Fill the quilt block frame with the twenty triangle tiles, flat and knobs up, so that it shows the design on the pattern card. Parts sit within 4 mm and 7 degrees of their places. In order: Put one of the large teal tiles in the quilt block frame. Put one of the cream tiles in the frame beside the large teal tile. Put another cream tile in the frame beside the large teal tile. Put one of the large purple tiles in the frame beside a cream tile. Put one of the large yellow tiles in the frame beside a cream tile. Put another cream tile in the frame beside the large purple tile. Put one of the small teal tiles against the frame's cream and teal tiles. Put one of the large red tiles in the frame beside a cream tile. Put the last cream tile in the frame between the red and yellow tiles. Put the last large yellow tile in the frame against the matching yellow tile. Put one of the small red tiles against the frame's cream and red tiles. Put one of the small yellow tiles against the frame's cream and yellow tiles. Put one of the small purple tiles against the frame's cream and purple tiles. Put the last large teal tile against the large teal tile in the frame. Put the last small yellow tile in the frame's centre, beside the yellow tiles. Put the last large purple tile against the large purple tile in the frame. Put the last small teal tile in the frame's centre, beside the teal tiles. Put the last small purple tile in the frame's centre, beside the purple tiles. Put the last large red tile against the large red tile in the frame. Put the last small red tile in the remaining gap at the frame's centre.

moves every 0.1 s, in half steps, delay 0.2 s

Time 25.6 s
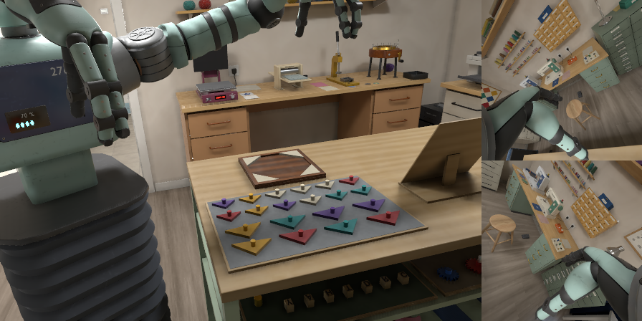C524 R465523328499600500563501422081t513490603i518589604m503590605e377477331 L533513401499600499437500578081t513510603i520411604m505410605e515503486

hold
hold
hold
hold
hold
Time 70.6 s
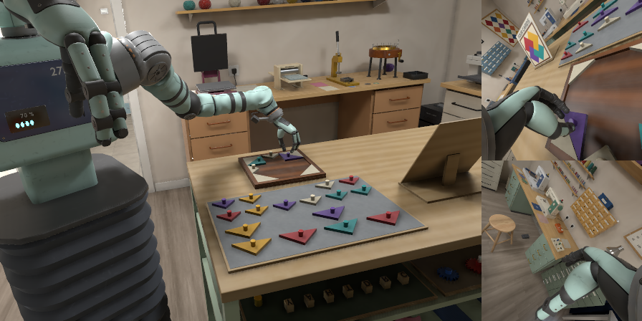C524 R465523328499600500563501422081t513490603i518589604m503590605e377477331 L537621551500600501410500544016t513475605i520446605m505446605e453569530

L476488418499534502500t500502500i500498500m500497500
L469492399499544502500
L466496386498550499500m500498500
L463498383498552501500
L464498381498552501500e493514490
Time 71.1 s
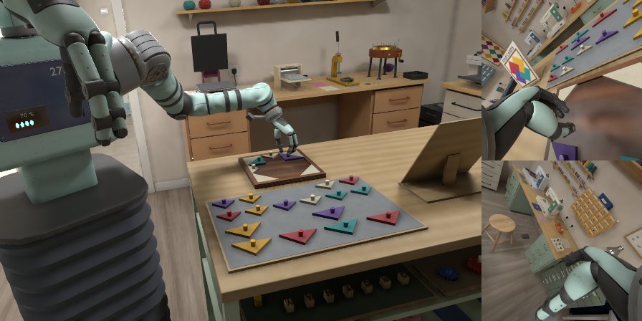C524 R465523328499600500563501422081t513490603i518589604m503590605e377477331 L531617533500600501425499567019t513476605i520445605m505444605e446570530

L465498382498552501500e501514488
L465498382498552501500e509510490
L464498381498552501500e517510492
L464498381498552501500e526510491
L465498382498552501500e535510487
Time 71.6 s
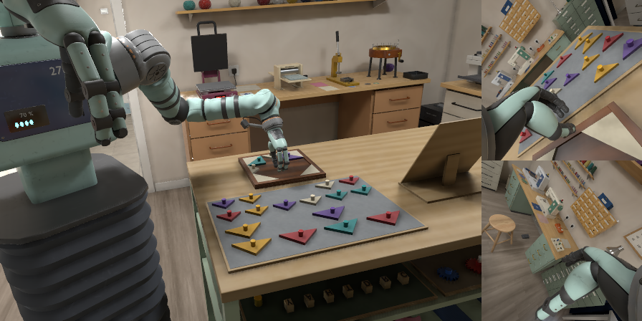C524 R465523328499600500563501422081t513490603i518589604m503590605e377477331 L522617501500600501465499594021t513477605i520444605m505444605e444573528

L465496382498552501500e544510484
L464498381499552502500e554514480
L464498381500552500500e562516472
L465496382498552499500e569516464
L465496382498550501500e576516453
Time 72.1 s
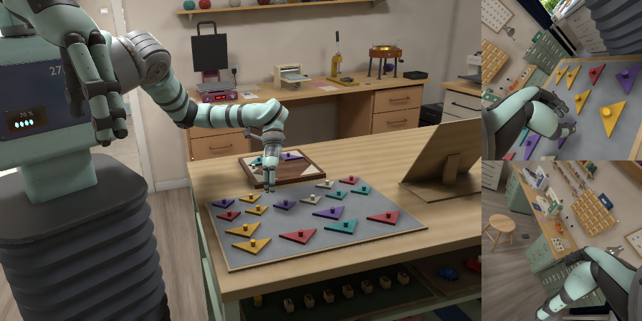C524 R465523328499600500563501422081t513490603i518589604m503590605e377477331 L513617469500600501514499599021t513477605i520444605m505444605e455576524

L464496381498550501500e579518442
L465496384498550499500e579518429
L469500397500546500500e567518426
L472506415499538502500
L480508440498526501500
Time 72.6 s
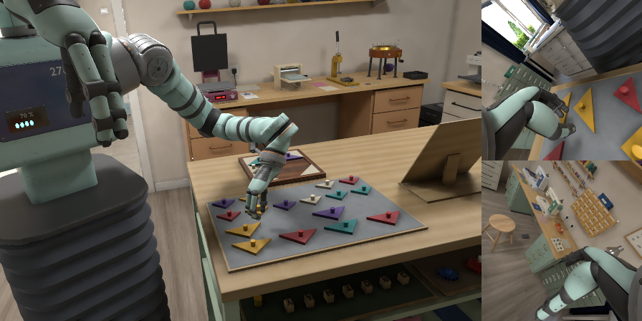C524 R465523328499600500563501422081t513490603i518589604m503590605e377477331 L504618437500600500558499581021t513477605i520444605m505444605e475581510

L488506463498516499500
L492502483
hold
L498498499
L498498499
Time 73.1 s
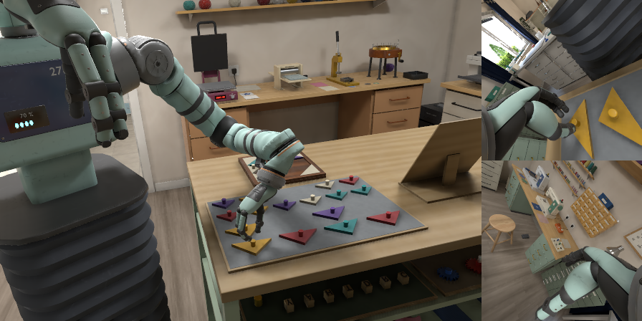C524 R465523328499600500563501422081t513490603i518589604m503590605e377477331 L499620422500600500575500567021t513477605i520444605m505444605e483583498

L498498499
L498506499
L498516501
L498522501
L498522501t500499500i500501500m500502500
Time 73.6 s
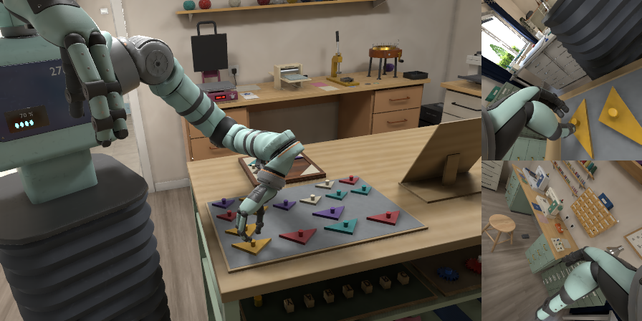C524 R465523328499600500563501422081t513490603i518589604m503590605e377477331 L500621422500600500574500567021t513477605i520444605m505444605e483584497

L498516501
L498510499t500496500i500502500m500502500
Lt500494500i500505500m500505500
Lm500505500
Lt499494500i500505500m500505500
